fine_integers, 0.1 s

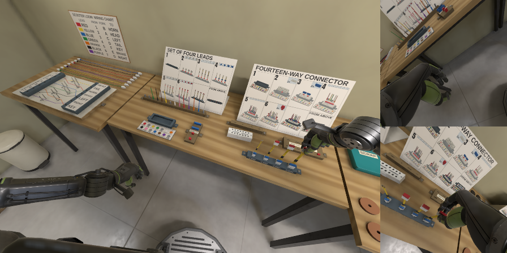R 456 -396 939, -8 1 -100, 95 -31 -8, 3, tips 15 36 124, 24 55 125, 5 54 125, -10 41 57, -21 41 52. L 340 277 751, -1 -1 -100, -96 27 1, 24, tips 15 -27 124, 24 -66 125, 6 -66 125, -10 -40 66, -22 -39 59. Base. Head 6 49. Camera 100 8 1426, 65 7 -75, 10 -99 0
45629,-39609,93937,-24983,-18129,880,307,1511,3618,12449,2353,5465,12528,535,5384,12547,-967,4109,5725,-2146,4079,5208,34028,27715,75063,18874,-24961,25,2374,1489,-2739,12443,2393,-6611,12542,601,-6614,12548,-983,-4015,6578,-2175,-3941,5948,0,0,0,1044,8511

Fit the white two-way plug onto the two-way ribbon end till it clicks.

44881,-39447,94022,-25322,-18371,328,0,1613,5075,11952,2182,4767,12313,563,4620,12246,-1048,4176,5671,-2105,4056,5228,33991,27718,75075,18876,-24962,30,2343,1489,-2740,12443,2391,-6617,12540,598,-6543,12474,-987,-4013,6584,-2133,-3950,5884,-2,-4,-2,1034,8513
